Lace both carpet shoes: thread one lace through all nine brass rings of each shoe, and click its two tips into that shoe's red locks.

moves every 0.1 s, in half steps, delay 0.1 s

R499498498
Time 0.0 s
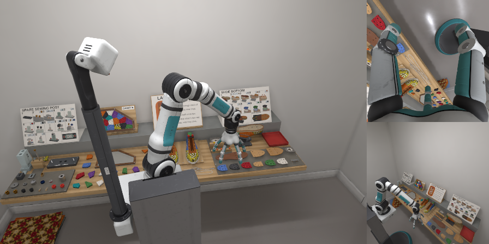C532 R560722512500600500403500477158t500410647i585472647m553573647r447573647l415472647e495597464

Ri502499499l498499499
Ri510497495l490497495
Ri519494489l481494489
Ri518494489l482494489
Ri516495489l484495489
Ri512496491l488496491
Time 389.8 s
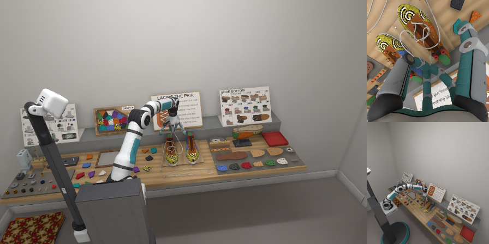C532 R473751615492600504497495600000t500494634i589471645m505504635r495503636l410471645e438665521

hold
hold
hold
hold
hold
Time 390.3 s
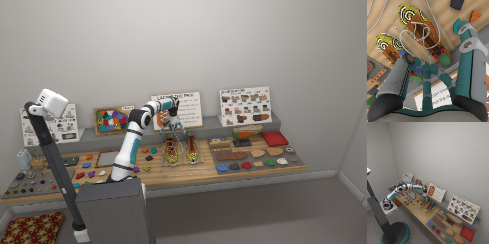C532 R473751615492600504497495600000t500494634i589471645m505504635r495503636l410471645e438665521

R491498508502498499500
R483500520
R473500533502498496500
R466500547502496493500
R461502553504496492500
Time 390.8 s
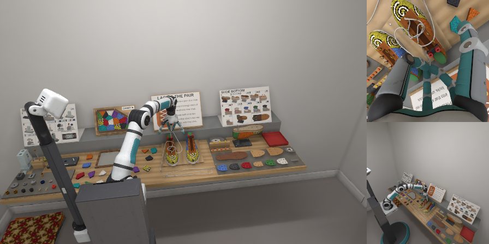C532 R468751622495600505495494600000t500494634i589471645m505504635r495503636l410471645e436669525

R459506554505496493500
R467514551505496496500
R476522546505494496500
R484528537506494498500
R490532529506496501500
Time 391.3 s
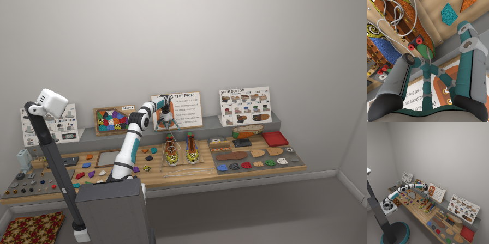C532 R460756636499600509490491599000t500494634i589471645m505504635r495503636l410471645e433677533

R496532517506498501500
R498530507
R500528500502500499500
R504528499499502498500
R513522500498504494500
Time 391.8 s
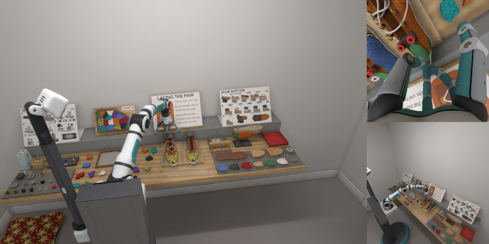C532 R460765639499599510489490599000t500494634i589471645m505504635r495503636l410471645e433682536

R518516500496506493500
R522516498497508490500
R523514496497510490500
R523512496498512488500m492491492
R523512496498514488500
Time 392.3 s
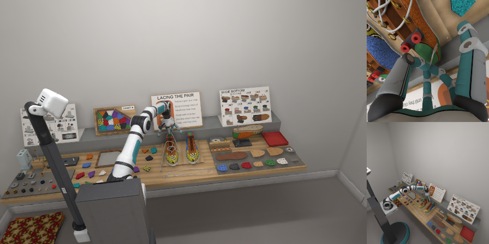C532 R466769639509599507497493600000t500493634i589471645m505505636r495504637l410471645e434685538

R520512496500514490500
R519510497500512490500
R517508496498512491500
R516508494499512493500
R516508494499510493500
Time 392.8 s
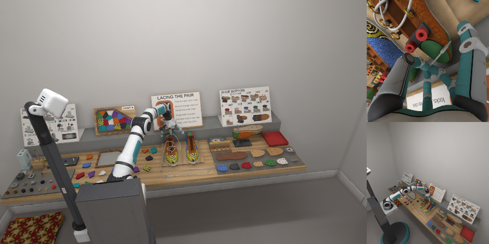C532 R471772638517599504507495600000t500493634i589471645m505505636r495504637l410471645e434688539

R515506496499508493500
R507504496499506496500
hold
hold
hold
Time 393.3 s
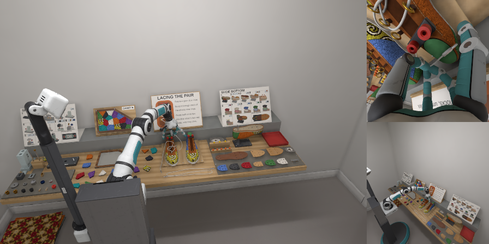C532 R474774638521598502512495599000t500494634i589471645m505504636r495504637l410471645e434690540

hold
hold
R502498499502502499500
R506498501502504499500
R507498502502506499500
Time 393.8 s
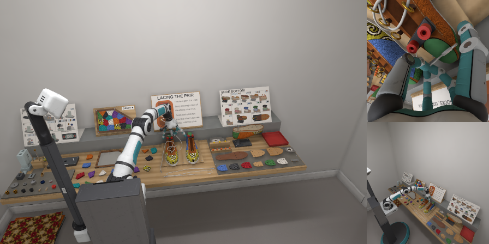C532 R474774638521598503513494599000t500494634i589471645m505503636r495505638l410471645e434689540

R507500499502506499500
Rt500506494i506498497m495496494r506494492l494498497
Rt500498497i513496492m500503497r501501494l484495491
Rt500492499i518494489m504509500r496507498
Rt500491500i514496491m503509499r496508498l487496490
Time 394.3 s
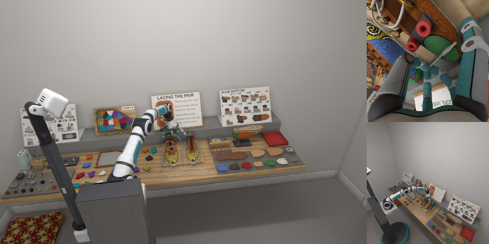C532 R475774638522598503516494598003t500491632i601467638m507507634r494507635l397467638e435690540

Rt500492501i510497492m502507498r497506497
Rt500498501i507498494m501502499r499502498l493498494
Rm500500499r500500499l494498495
R499496498t500501500m500499500
R499486498
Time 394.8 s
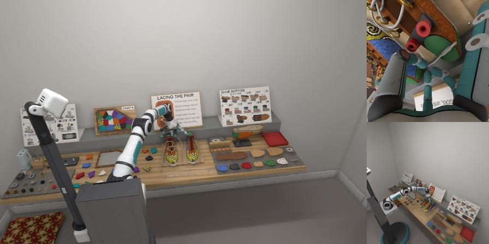C532 R475774638522598503516494598014t500485633i613463629m509512633r491512633l387464629e435690540

R496478498
R493474495500498503500
R489478493499496508500
R486484493500494516500
R483490496501492523500
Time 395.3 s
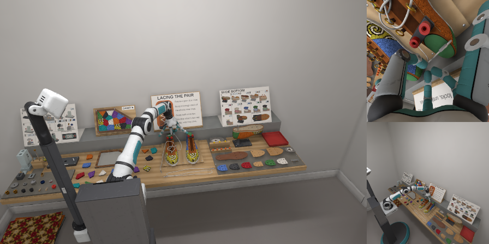C532 R473769638518598503514495599014t500485633i613463629m509512633r491512633l387464629e434689540

R483496496499492521500
R483500496500492518500
R478502495499490521500
R476506494501488523500
R479510494500490518500
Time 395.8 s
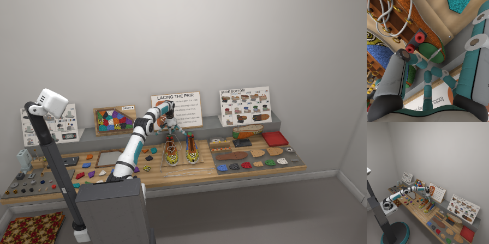C532 R467770637496600503506497600014t500485633i613463629m509512633r491512633l387464629e438690539

R488510495500494513500
R495506497
R497500497500498503500
hold
R500498497500500500500
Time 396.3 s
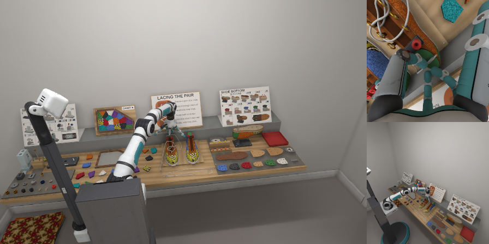C532 R465771637490599503502497600014t500485633i613463629m509512633r491512633l387464629e439691539

R500498497
hold
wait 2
R496508498497498497500
R493516495498496494500
R495520497498498494500
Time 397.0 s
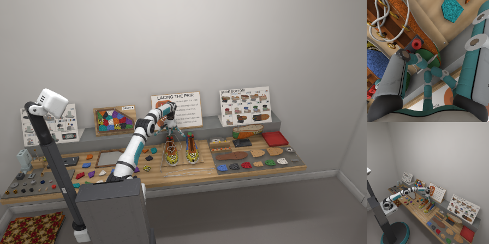C532 R465772637491600502502498600014t500485633i613463629m509512633r491512633l387464629e439692540

R497514497
R499508498
hold
Rt500500501m499499500r501499500
Rt500503501m497496500r503496500
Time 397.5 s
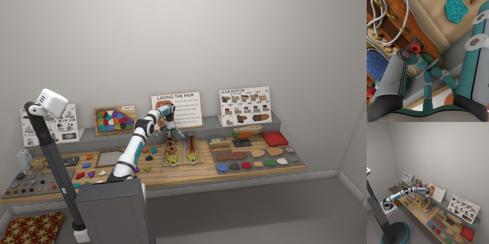C532 R464775636493600501501499600013t500486631i613463629m509512633r491512633l387464629e438693540

hold
Rt500503502m497496500r503496500
Rt500503502m497496500r503496500
Rt500499501m496495501r504496500
Rm499500499r505494501
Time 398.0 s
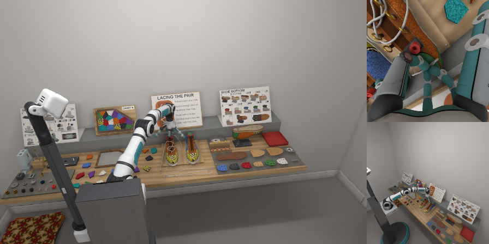C532 R464775637493600501501499600004t500490633i613463629m506507634r493507634l387464629e438693541

Rr506494500
Rr506494499
Rm498499499r504497499
Rt500503498i499500501m496497497r503499497l501500501
Rt500505496i496501504m495496496r504497495l504501504
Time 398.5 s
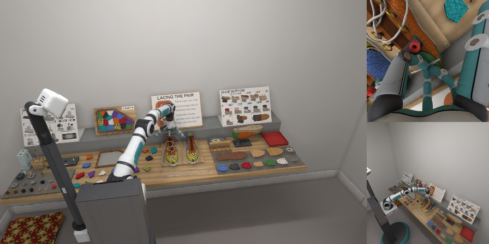C532 R464775637493600501501499600002t500489633i613463629m508507634r496503635l387464629e438693541

R498504494t500504497i493502507l508502507
R498494494i493503506r504497497
R499484496i493503506l507502506
R499474498i494502504l506502505
R499472498i497501502
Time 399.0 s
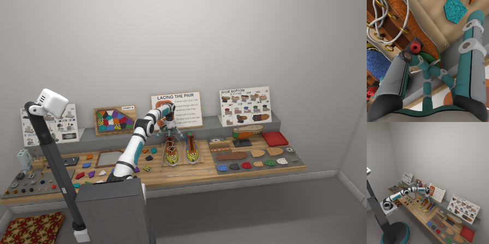C532 R464772637493600501501499600001t500490632i602467639m507507633r496503634l397466638e438692540

R500474497l503501502
R500476497i501499499
hold
hold
Ri503499498
